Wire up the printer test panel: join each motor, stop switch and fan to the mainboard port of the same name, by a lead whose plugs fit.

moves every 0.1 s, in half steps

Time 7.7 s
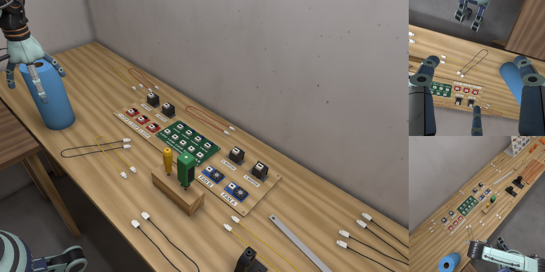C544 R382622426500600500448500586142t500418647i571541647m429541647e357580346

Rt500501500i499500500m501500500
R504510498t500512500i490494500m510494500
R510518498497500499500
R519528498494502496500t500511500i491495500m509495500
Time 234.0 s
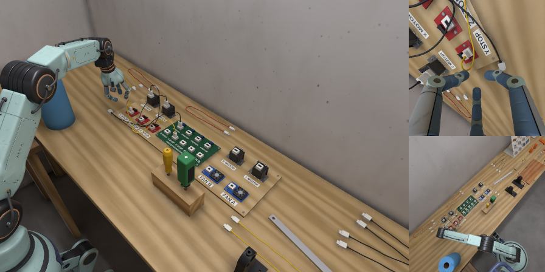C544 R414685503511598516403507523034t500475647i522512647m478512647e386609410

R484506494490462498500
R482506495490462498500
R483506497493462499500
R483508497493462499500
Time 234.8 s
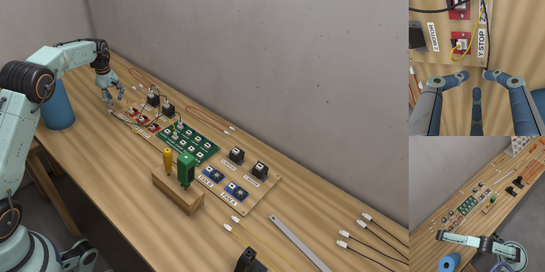C544 R406688501506599509406509466034t500475647i522512647m478512647e385610411

R485510496494462501500
R485510496492462502500
R485512496492464502500
R486514498494462501500
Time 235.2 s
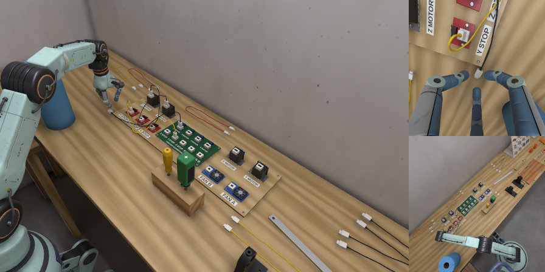C544 R403691500503600505420505440034t500475647i522512647m478512647e384611413

R488514497494462501500
R488516499495462503500
R491520500495464503500
R495528498496476502500
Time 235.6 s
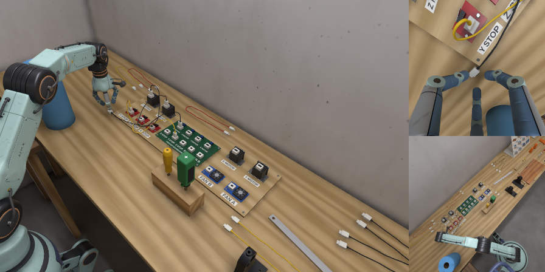C544 R401694500501600501440501420034t500475647i522512647m478512647e384614415

R497536499498488501500
R497528499
R500512500
R500502500500500500500
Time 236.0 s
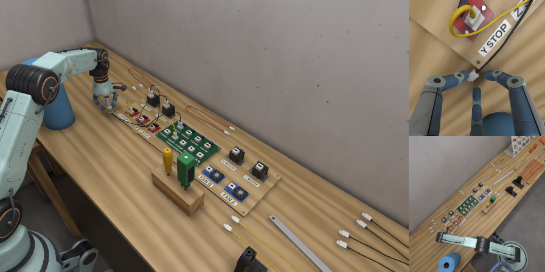C544 R400700499500600500444500417034t500475647i522512647m478512647e384615416

hold
hold
hold
R499504503500506500500
R499508503500514500500
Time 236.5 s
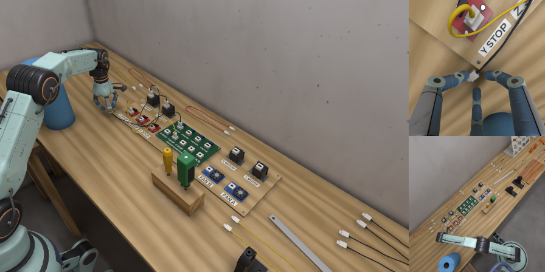C544 R400700500500600500442500419034t500475647i522512647m478512647e384615416

R497510503500516500500
R497510503500516500500
R498512505500518500500
R498512505501518502500
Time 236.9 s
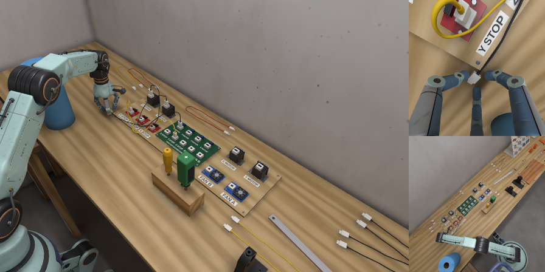C544 R399703500500600500432500427034t500475647i522512647m478512647e384617418

R497510503501518502500
R499510503500516500500
R499510503500510500500
R498508501
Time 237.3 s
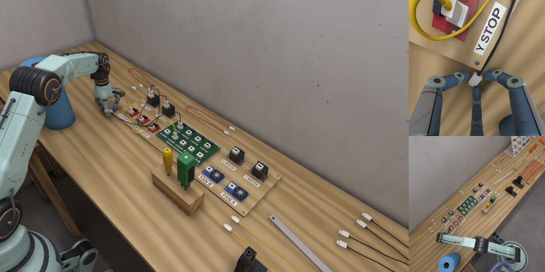C544 R399705501500600500425500434034t500475647i522512647m478512647e384618418

R500506500
R500500500
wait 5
Rt500506500i496498500m505498500
hold
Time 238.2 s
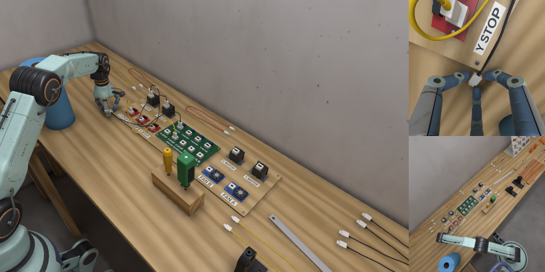C544 R399705501500600500425500434032t500476647i521512647m479512647e384618418

Rt500506500i496498500m505498500
R500500500t500506500i496498500m505497500
Rt500506500i496498500m505497500
Rt500501500i499500500m501499500
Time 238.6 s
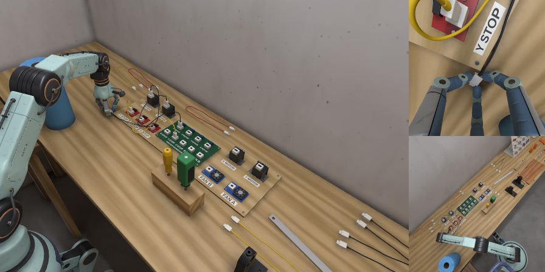C544 R399705501500600500425500434022t500482648i518510647m484510648e384618418

Rt500504497i495497497m506496496
Rt500508496i490494495m510494494
Rt500511494i487492493m513492492
Rm512493494
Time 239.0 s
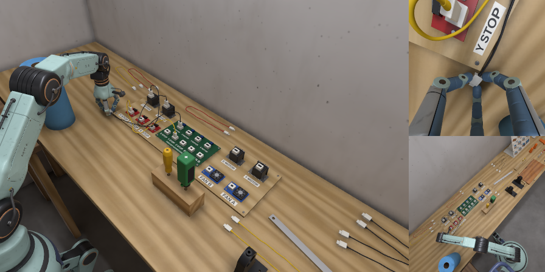C544 R399705501500600500425500434020t500483647i516510646m485509646e384618418

Rt500510495
hold
Rt500509496
hold
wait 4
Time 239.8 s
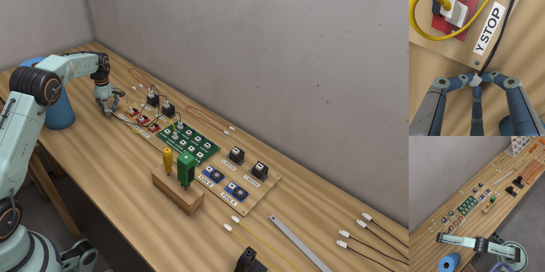C544 R399705501500600500425500434020t500483646i516510646m485510646e384618418

R495484489500498500500
R487474473500492500500
R475480446499484498500
R465498430497478499500
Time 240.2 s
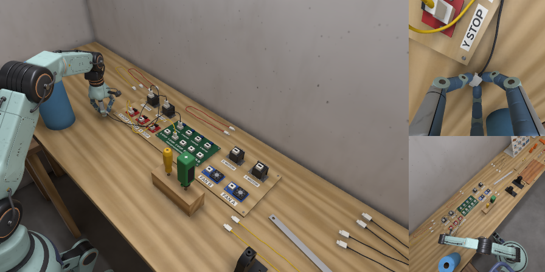C544 R395701493500600500431500428020t500483646i516510646m485510646e383611413

R470512441498480501500
R483520464500488500500
R493514485500494500500
R498504496
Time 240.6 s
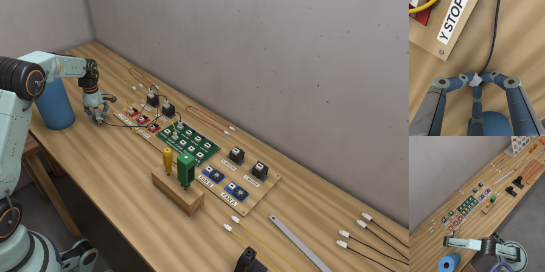C544 R392704486500600500437500422020t500483646i516510646m485510646e382605407

hold
R500500500
hold
R500504500
R500506500
R500508500
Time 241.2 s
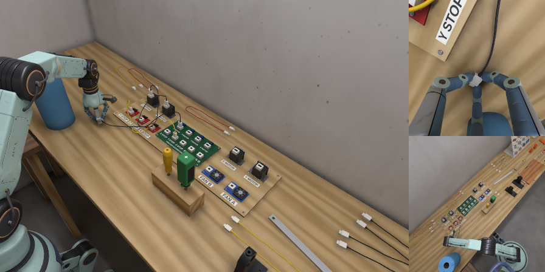C544 R392705486500600500437500422020t500483646i516510646m485510646e382605407

R500506500
R500500500
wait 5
Rt500506497i492495496m508495496
Rt500502499i498498499m502498499
Rt500499500i501501500m499501500
Rt500497500i503502500m497502500
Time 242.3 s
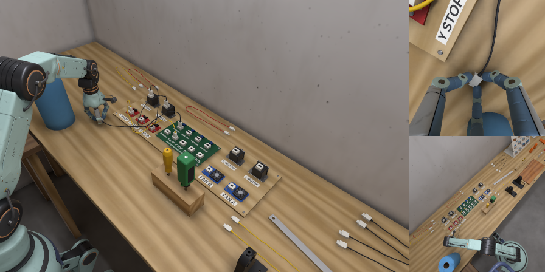C544 R392705486500600500437500422022t500481647i518510646m484510646e382605407

Rt500494500i504503500m495503500
Rt500493500i506504500m494503500
Ri505503500
Ri503502500
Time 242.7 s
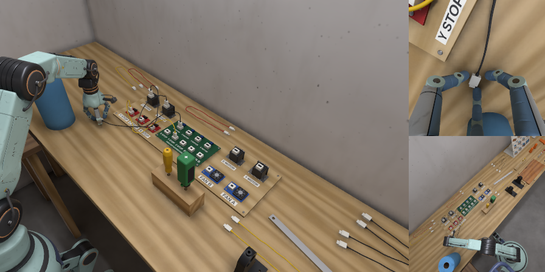C544 R392705486500600500437500422035t500475646i523513646m478513646e382605407

Rm499500500
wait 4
Rm499500501
hold
hold
R500488500500506500500t500501500i499499500m500499500
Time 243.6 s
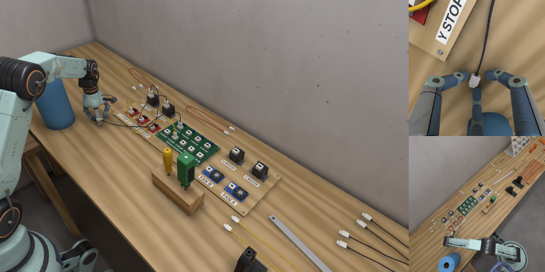C544 R392705486500600500437500422036t500474647i523514646m478513647e382605407

R500478500499512503500t500509497i490494496m511493495
R500480500500522504500t500521491i476486487m526485485
R502490499501532506500t500530483i465480475m536480473
R502494499499538507500t500499501i500500501m500501501
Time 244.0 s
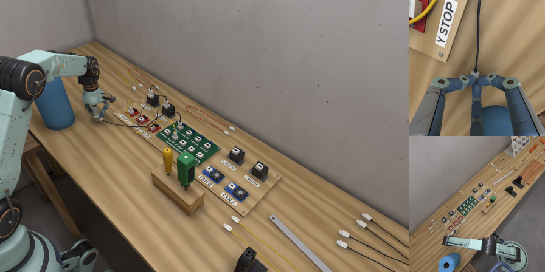C544 R392701486497600500426498433000t500491640i506503638m496502637e382604406

R502494499500538509500t500486507i513509509m484510509
R503494501500538509500t500485507i514509509m484510509
R503494501499538507500t500491503i510506505
R502496499497538508500
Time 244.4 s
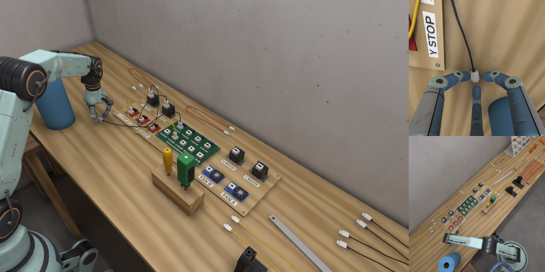C544 R392700486492600501410493457028t500477647i519511646m481511646e383604406

R502496499497536508500i501501500m499501501
R502496499497536508500
R502494499497536508500
R502494499497538508500
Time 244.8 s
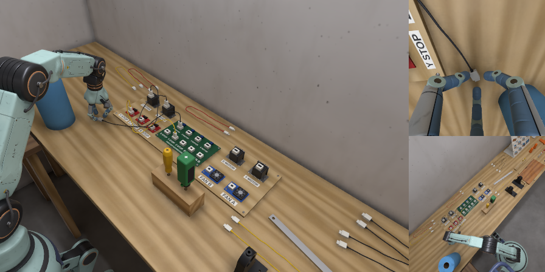C544 R392699486486599502402487484030t500477646i520512646m480512647e385604405

R504496498495538509500
R504496498495536509500
R504496500495536509500
R502496499495536509500
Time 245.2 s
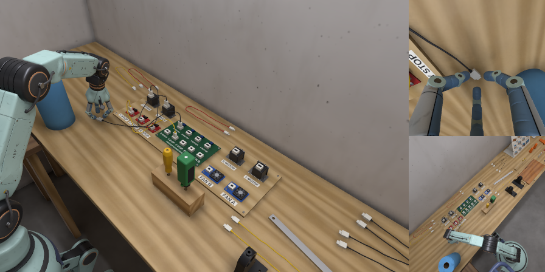C544 R393698485481598503403480512030t500477646i520512646m480512647e386604405

R502496499493538510500
R502496499493536510500
R504496498493536510500
R504496498493536510500
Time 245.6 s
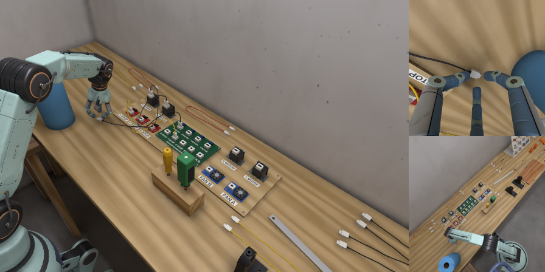C544 R393697485475597505411475539030t500477646i520512646m480512647e387604404

R504496498493536510500
R504496498493536510500
R504496498492536510500
R504498498492536510500
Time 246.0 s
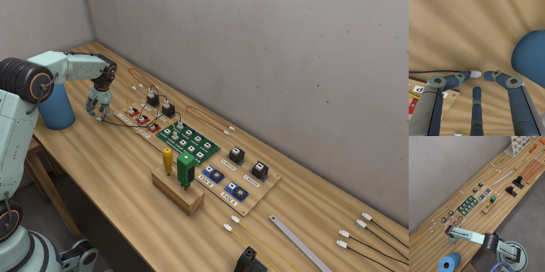C544 R394696485470595507428472563030t500477646i520512646m480512647e389604403

R504498498492536510500
R504496498490534511500
R504496500490534511500
R504496500490536511500
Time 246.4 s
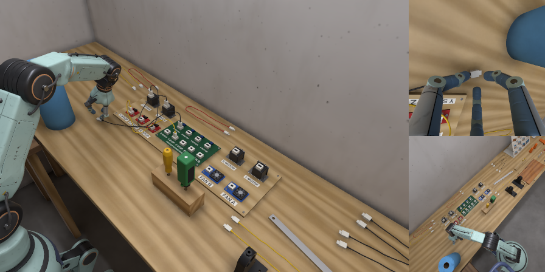C544 R395695485464593509449473582030t500477646i520512646m480512647e390604403

R504496498490536511500
R504496498490534511500
R504498498490534511500
R504498498488534512500
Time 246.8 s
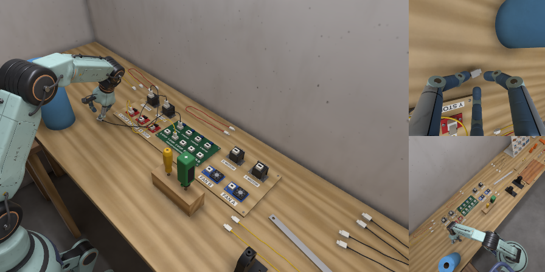C544 R395694485460591512475476594030t500477646i520512646m480512647e392604402

R504496498488534512500
R504496498488534512500
R505496497488534512500
R505498497486534513500
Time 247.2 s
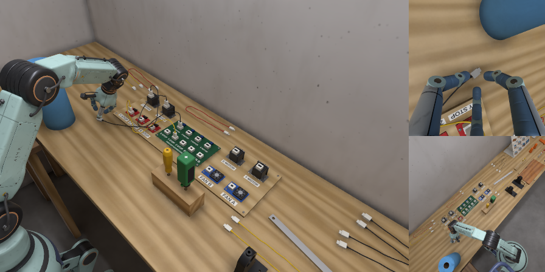C544 R396693484455588515502485599030t500477646i520512646m480512647e393604401

R504498498486532513500
R504498498486532513500
R504498498486532513500
R505498497486532513500
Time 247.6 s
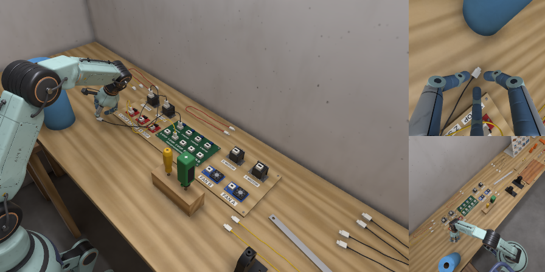C544 R397693484451585517527497596030t500477646i520512646m480512647e394604401

R504498498486532513500
R504496498485532516500
R505496497485532516500
R505498497484532514500
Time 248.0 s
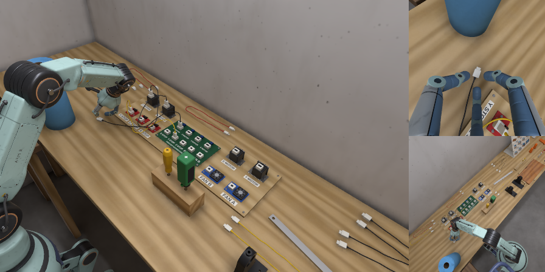C544 R398692484446582520549511586030t500477646i520512646m480512647e396604400

R504498498484532514500
R504498498485530516500
R505500497483530517500
R505502497483530515500
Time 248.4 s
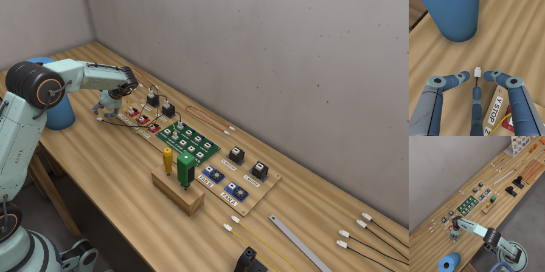C544 R398692483442578524566527570030t500477646i520512646m480512647e397604400

R506502499483530515500
R504502498483530517500
R504504498482530517500
R504504498482530517500
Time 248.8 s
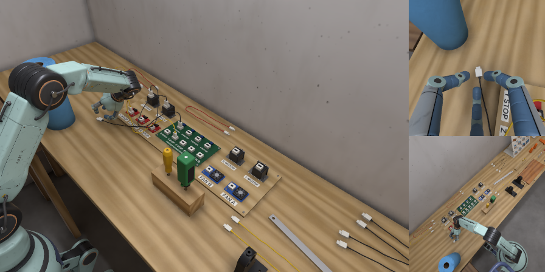C544 R399692483439575527575544549030t500477646i520512646m480512647e399605399

R503504501482528517500
R502504499482526517500
R502506499482526517500
R500506500480528518500
